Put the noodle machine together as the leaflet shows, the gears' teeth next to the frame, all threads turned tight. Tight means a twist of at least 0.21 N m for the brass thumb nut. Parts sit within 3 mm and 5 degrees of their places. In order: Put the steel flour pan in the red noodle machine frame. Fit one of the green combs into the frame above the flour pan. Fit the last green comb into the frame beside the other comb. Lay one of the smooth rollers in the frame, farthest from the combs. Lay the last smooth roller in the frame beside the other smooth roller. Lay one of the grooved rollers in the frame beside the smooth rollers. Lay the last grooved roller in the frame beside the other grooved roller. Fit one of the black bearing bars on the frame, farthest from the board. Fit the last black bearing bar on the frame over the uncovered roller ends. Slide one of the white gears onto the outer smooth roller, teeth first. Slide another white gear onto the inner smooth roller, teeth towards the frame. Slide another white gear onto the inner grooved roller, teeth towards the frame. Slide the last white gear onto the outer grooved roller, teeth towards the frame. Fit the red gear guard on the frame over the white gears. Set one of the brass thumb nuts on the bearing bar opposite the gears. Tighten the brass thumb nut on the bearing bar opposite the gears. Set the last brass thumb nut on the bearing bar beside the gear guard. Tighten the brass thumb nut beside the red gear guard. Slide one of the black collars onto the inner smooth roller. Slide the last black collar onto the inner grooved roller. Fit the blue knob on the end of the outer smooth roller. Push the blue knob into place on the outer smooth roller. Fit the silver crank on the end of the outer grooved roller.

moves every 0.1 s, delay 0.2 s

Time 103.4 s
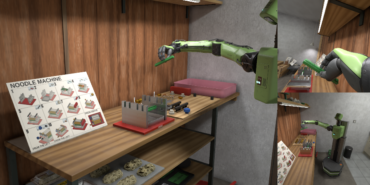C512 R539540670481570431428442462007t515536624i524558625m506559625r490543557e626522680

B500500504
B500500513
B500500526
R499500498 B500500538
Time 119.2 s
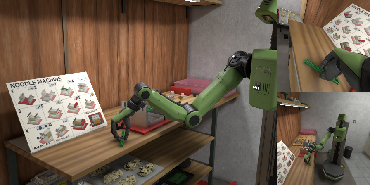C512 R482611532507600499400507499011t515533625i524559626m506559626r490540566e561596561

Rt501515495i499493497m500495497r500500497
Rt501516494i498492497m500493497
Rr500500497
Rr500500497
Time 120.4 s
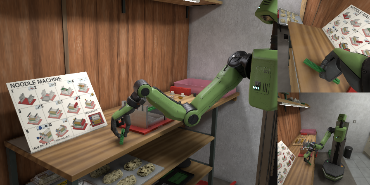C512 R482606532508600499400508500009t515535624i523559626m506559625r490541557e560594561

R500459500
R500465500
R500472500
R500482500
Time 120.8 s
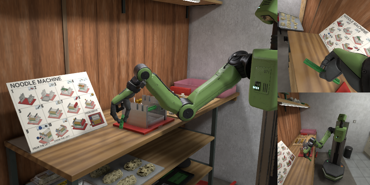C512 R482589532508600499400508500009t515535624i523559626m506559625r490542556e553587558

R500492500500500500500
hold
hold
hold
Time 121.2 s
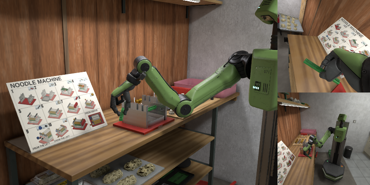C512 R482583532508600499400508500009t515535624i523559626m506559625r490542556e550582557

hold
R501498500
R501493500e500494500
R500485500e500486500
R500478500e500479500
R500474499e499476499
R500474499e499476499
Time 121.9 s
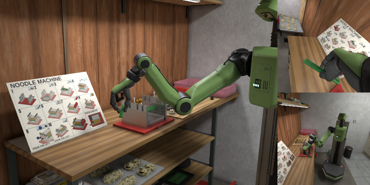C512 R482579532508600499400508500009t515535624i523559626m506559625r490542556e550579557

R500478500e500478500
R500479500e500479500
R500479500e500480500
R501480500e500480500
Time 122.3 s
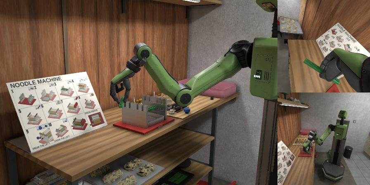C512 R482568532508600499400508500009t515535624i523559626m506559625r490542556e550569557

R501480500e501480500
R500478500e500479500
R500479500e500480500
R500483500e501482500
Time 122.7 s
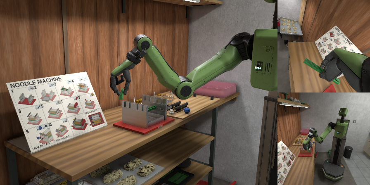C512 R482559532508600499400508500009t515535624i523559626m506559625r490542556e550560557

R500489499e503486501
hold
R500500500
hold
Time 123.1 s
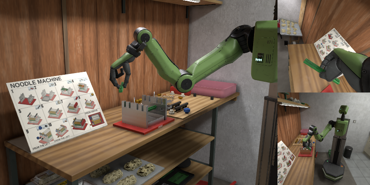C512 R482553532508600499400508500009t515535624i523559626m506559625r490542556e550553557

hold
hold
B498500501
B490500505
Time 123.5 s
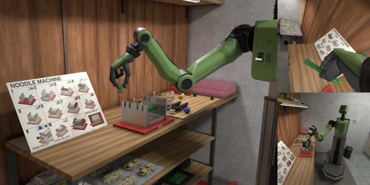C512 R482553532508600499400508500009t515535624i523559626m506559625r490542556e550552557

B477500512
B463499519
B452499525
R504497500 B444499529
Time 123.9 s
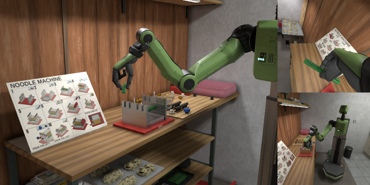C512 R485554531509600499400509499009t515535624i523559626m506559625r490542556e554552557

B438498532
B436498534
B438498532
B442498529
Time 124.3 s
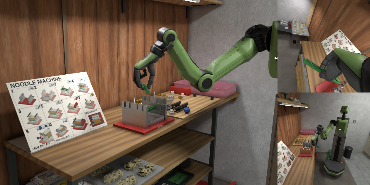C512 R507553527508600499401508490009t515535624i523559626m506559625r490542556e573552559

B450499525
B460499519
B473500514
B486500508
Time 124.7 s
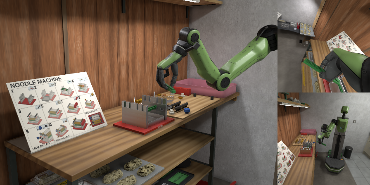C512 R533553527508600500402508481009t515535624i523559626m506559625r490542556e593552564

B497500508
B501500521
B501500540
R501499498 B500500555
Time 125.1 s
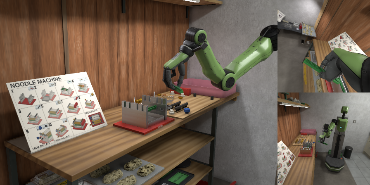C512 R538553525508600500403508478009t515535624i523559626m506559625r490542556e599553565

B500500564
R501500499 B500500566
B500500561
R500500500500500500500 B500500550
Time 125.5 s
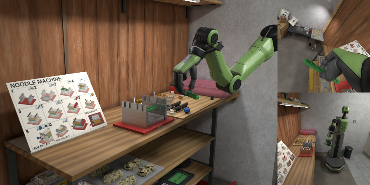C512 R547553498508600501408508462009t515535624i523559626m506559625r490542556e600552550

R500499501 B500500534
B500500516
R499499502
hold
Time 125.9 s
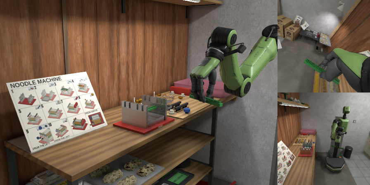C512 R557553478508600503413508451009t515535624i523559626m506559625r490542556e604552534

Rt502513496i499492497m499492496r500501500
R501500499
hold
hold
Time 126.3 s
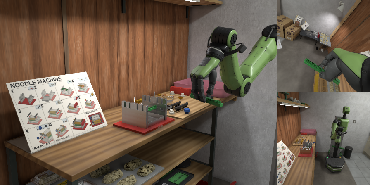C512 R557553478508600503413508451009t515535624i524559626m506559625r490542556e604552534

hold
R494508510501505500500
R487516522502510499500
R481523534502515499500t502514496m500494497
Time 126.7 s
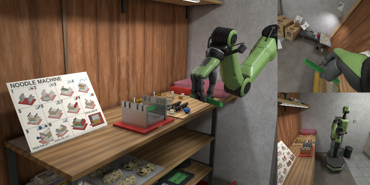C512 R557553478508600503413508451009t515534624i524558625m506558625r490543556e605552534

R477527543503518500500
R474530553504522501500
R472531562504525502500
R472529569505526504500
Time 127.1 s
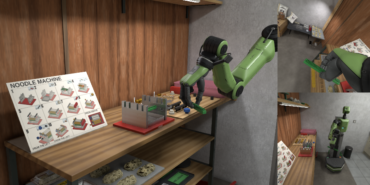C512 R550562491509599504405510469009t515534624i524558625m506558625r490543556e601557544

R473525573505526506500
R474518576505526509500
R476512578506526511500
R478504577506524513500
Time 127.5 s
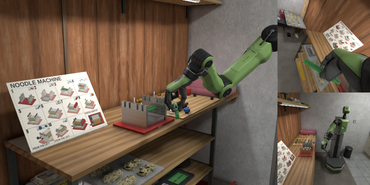C512 R537575523505600508401504511009t515534624i524558625m506558625r490543556e597562566

R480498575506523515500
R483491568506520517500
R486485560506517517500
R488482549505513516500
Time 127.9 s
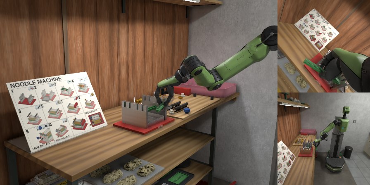C512 R527577555489598517412482544009t515534624i524558625m506558625r490543556e594557592

R490481540504510515500
R493483530504507513500
R495486521503505510500
R497491511
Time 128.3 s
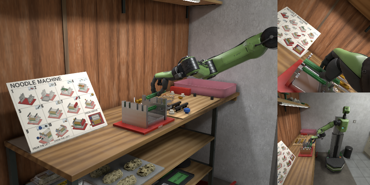C512 R522570573472593526426462556009t515534624i524558625m506558625r490543556e592547609

R499497504501501502500
hold
hold
hold
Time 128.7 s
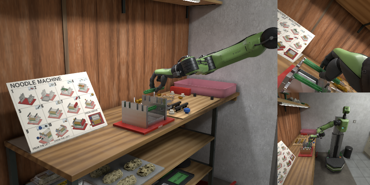C512 R520566579465589530433454558009t515534624i524558625m506558625r490543556e591541614

hold
R500511499499499499500
R501521498498498498500
R501525498498498498500
R501520498498497499500
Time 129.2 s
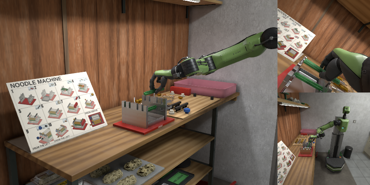C512 R520567579465589529432454558009t515534624i524558625m506558625r490543556e591542614

R501512499
hold
R500500499
hold
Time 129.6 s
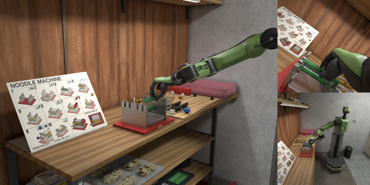C512 R520576578466590526429457556009t515534624i524558625m506558625r490543556e594545615

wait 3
R500502499499500500500
R500504499499500499500
R500506499499500499500
R500506499499500499500
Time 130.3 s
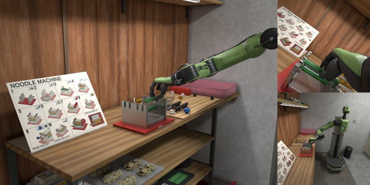C512 R520577578466591525429458557009t515534624i524558625m506558625r490543556e594545615

R500507500
R500507500499500499500
R500507500
R500507500499500499500
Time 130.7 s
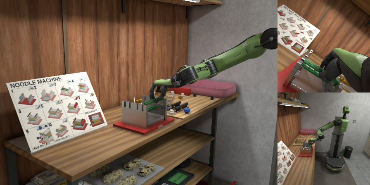C512 R520580578467591524429460557009t515534624i524558625m506558625r490543556e594546615

R500508500
R500509500499499499500
R500510500499499499500t501515495m500495498
R500511500499500499500
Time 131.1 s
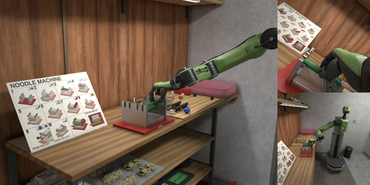C512 R520583578469592523428461558009t515534624i524558625m506558625r490543556e595548614

R500511500499500499500
R500511500499500498500
R500511500499500498500
R500511500
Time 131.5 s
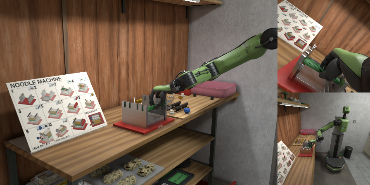C512 R520587578470593521427463558009t515534624i524558625m507559625r490543556e596550614

R501509499499500499500
R502506498499500499500
R503502497
R504501497
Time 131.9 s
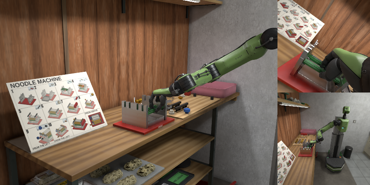C512 R520592578472594520426466558009t515534624i524558625m507559625r490543556e597552613

hold
R502501498500501499500t502513496m499493497
R502502498
R502502498500501499500
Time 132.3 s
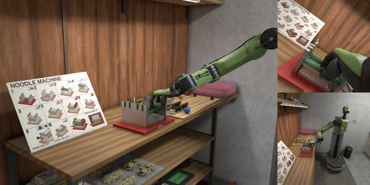C512 R521593577473594519426467559009t515536624i524560626m507560625r490543556e598552613

hold
R502502499500500499500
hold
hold
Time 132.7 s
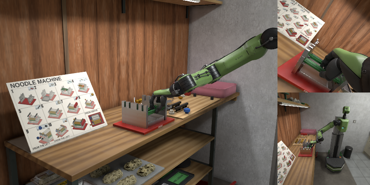C512 R521593577474595519426468560009t516536624i524560626m506561625r490543556e598553612

hold
Rt502510496i498489496m499490496
R501501498500501499500
R501502498
hold
R502502499500500499500
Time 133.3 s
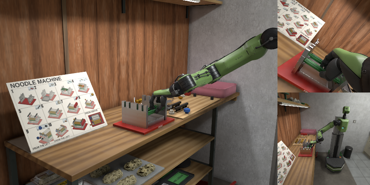C512 R521593577475595519426468560009t516536624i524560626m506561625r490543556e597553612

hold
R502502498500501498500
hold
hold
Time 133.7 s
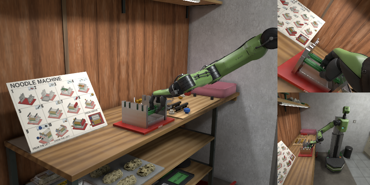C512 R521593577476595520426469560009t515536623i524560626m506561625r490543556e597553611

hold
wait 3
R500499499500500500500
Rt502509498
R501500499
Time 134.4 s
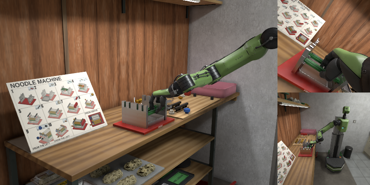C512 R521593577477595520427469561009t515537623i524560626m506561626r490543556e597554610

hold
R500500500t502511497i498490497
hold
hold
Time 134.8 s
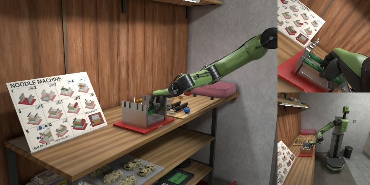C512 R521593577477595520427469561009t515535624i524560625m506560625r490543556e597554610

R501500499
hold
R500500500500500500500
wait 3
Rt501508498i499495499m500495498
Rt500501500i500499500m500499500
Rt500499500i500501500m500501500
Rt500498500i500502500m500502500
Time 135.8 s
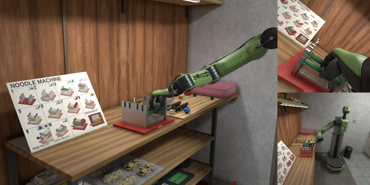C512 R520593577477595520427469561009t515535625i524559625m506559625r490543556e597554610

Rt500497500i500503500m500503500
Rt500494500i500506500m500506500r500499501
Rt500493500i500507500m500506500r500499505
Rr500499505
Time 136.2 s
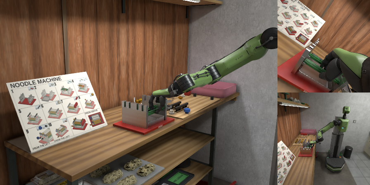C512 R520593577477595520427469561015t515532625i524561626m506562626r490543556e597554610

Rr500499505
Rr500499505
Rr500499504
hold
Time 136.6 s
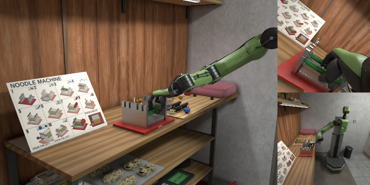C512 R521593577477595520427469561027t515526625i524568626m506568626r490542561e597554610

hold
hold
Rr500500501
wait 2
R501489499501500500500
R502477499503501501500
R501467499504502502500
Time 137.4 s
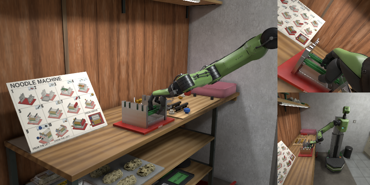C512 R521593577477595520427469561028t515525625i524568626m506568626r490541566e597554610

R500462499504502501500
R500459499504503501500
R500461499503503500500
R500467500503502500500
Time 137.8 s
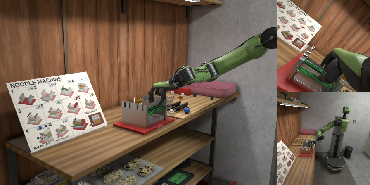C512 R521581577475594525429465561028t515525625i524568626m506568626r490541566e594549610

R500475500502501500500
R500486501501501500500
hold
hold
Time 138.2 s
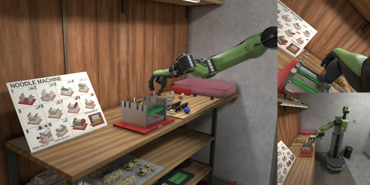C512 R521567577476592530430462561028t515525625i524568626m506568626r490541566e590545608

R501500500
hold
B501500495
R500500500 B502500485
B504500472
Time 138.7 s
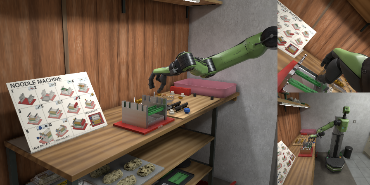C512 R521565577476592530431462562028t515525625i524568626m506568626r490541566e590544608

B506500461
R500500501 B508500451
R500500501 B509500443
B509499436
